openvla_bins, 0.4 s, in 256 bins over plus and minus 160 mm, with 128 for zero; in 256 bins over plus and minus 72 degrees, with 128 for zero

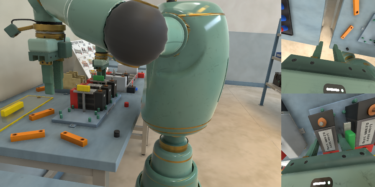R -207 -65 1167, -5 95 30, -15 29 -94, 60. L -217 -17 550, -5 95 31, 14 -30 94, 34. Base. Camera 397, 5 -95 -30

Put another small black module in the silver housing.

129 128 128 128 128 128 101 128 128 128 128 128 128 78 128 128 128
